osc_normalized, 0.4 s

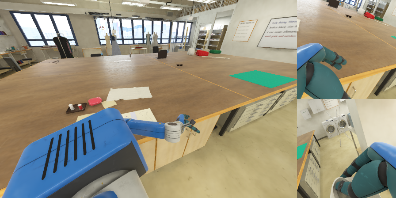R 649 -184 1252, 65 59 -48, 67 -74 0, 0, tips 17 41 124, 17 55 125, 6 45 63. L 562 272 969, 78 -38 -50, -44 -90 0, 96, tips 15 12 123, 21 -106 124, 4 -106 125. Base. Head 55 32. Camera 105 74 1409, 48 70 -53, 82 -57 0

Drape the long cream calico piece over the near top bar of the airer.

[0.001, 0.000, -0.001, 0.000, 0.000, 0.000, 1.00, 0.000, 0.000, 0.000, 0.000, 0.000, 0.000, 0.000, 0.000, 0.000, 0.000, 0.000, 0.000, 0.000, 0.000, 0.000, -1.00, 0.000, 0.000, 0.000, 0.000, 0.000, 0.000, 0.000, 0.000, 0.000, 0.827, -0.004, 0.035, 0.000, 0.000]
